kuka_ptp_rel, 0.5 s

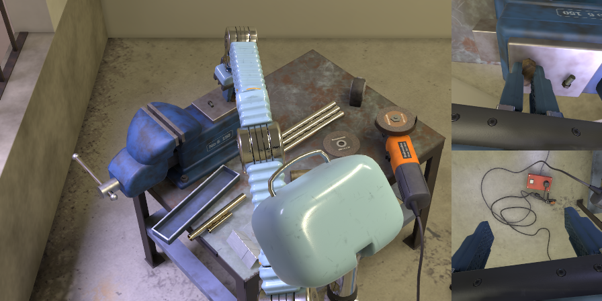R joints -47 32 -9 55 -11 106 37, 451 21 775, 0 0 -100, 0 100 0, 94. L joints 44 30 -13 43 -12 75 26, 390 765 608, 4 29 -96, -99 16 0, 14. Torso joints 132. Camera -528 -399 1916, 42 56 -72, 76 -65 -6

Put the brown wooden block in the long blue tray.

R: PTP_REL {A1 -0.01, A2 -0.07, A3 0.00, A4 0.10, A5 0.00, A6 -0.05, A7 0.01}
L: PTP_REL {A1 -1.03, A2 -4.00, A3 -0.52, A4 3.71, A5 -0.72, A6 0.38, A7 0.38}
L: GRIP(0.0)
